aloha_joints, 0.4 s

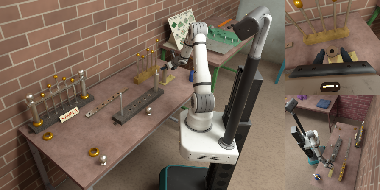R joints 80 35 112 109 29 42, 271 -602 929, 56 -52 -65, -68 -73 0, 53. Torso joints 492. Base. Camera 307 1081 1864, 7 -81 -58, -100 -9 1
[1.395, 0.619, 1.952, 1.903, 0.506, 0.741, 0.48, 0.492, 0.000, 0.000, 0.000]

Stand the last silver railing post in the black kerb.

[1.395, 0.618, 1.952, 1.901, 0.506, 0.743, 0.08, 0.492, 0.000, 0.000, 0.000]
